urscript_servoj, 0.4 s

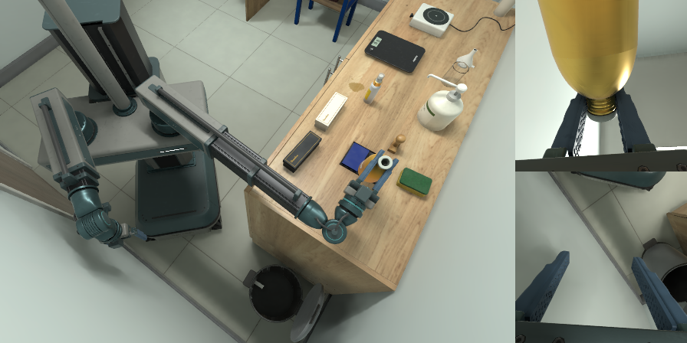R joints -20 7 7 0 -90 14, 439 -25 766, 0 0 -100, -10 99 0, 80. L joints 40 139 139 -111 -91 86, 424 774 1090, -61 70 36, -74 -67 6, 30. Torso joints 515. Camera 697 377 1745, -41 7 -91, 18 98 0
servoj([-0.3546, 0.007, 0.007, 0.0010, -1.5695, 0.2509]) # right
rq_move(0) # right
servoj([0.6990, 0.139, 0.139, -1.9432, -1.5887, 1.5003]) # left
rq_move(160) # left
set_torso([0.515])

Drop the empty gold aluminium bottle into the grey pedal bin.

servoj([0.5600, 0.141, 0.141, -1.9464, -1.5763, 1.5472]) # left
rq_move(172) # left
